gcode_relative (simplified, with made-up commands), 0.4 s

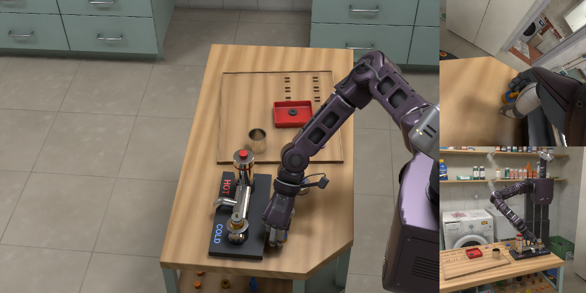R 371 -186 15, 0 0 -100, 12 99 0, 40, tips 13 12 105, 20 66 106, 5 65 105, -8 34 53, -18 33 48. Base. Camera 118 745 1319, 27 -64 -72, -94 -34 -6

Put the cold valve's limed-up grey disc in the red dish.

G91 G1 X1.0 Y0.0 Z31.7 A0.0 B0.0 C0.0 S40.4
M100 (ring) 0.0 -0.5 1.0
